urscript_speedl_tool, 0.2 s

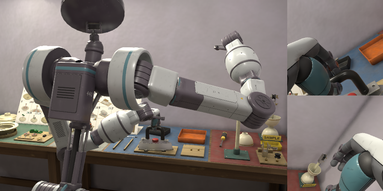R 562 193 1660, 28 93 25, 68 -37 64, 46, tips 22 25 153, 34 91 155, 9 91 154. L 70 532 1701, 10 89 45, -22 46 -86, 17, tips 22 -40 152, 33 -78 154, 9 -78 153. Base. Camera 677, 0 20 98, 100 0 0

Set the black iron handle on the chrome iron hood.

speedl(in_tool([0.000, 0.000, 0.000, 0.00, 0.00, 0.00]), a=5) # right
rq_move(156) # right
set_thumb([0.000, 0.000, 0.000]) # right
set_index([0.000, 0.000, 0.000]) # right
set_middle([0.000, 0.000, 0.000]) # right
speedl(in_tool([0.001, 0.009, 0.018, -0.02, -0.01, -0.01]), a=5) # left
rq_move(250) # left
set_thumb([0.000, 0.000, 0.000]) # left
set_index([0.000, 0.000, 0.000]) # left
set_middle([0.000, 0.000, 0.000]) # left
set_base([0.000, 0.000, 0.00])
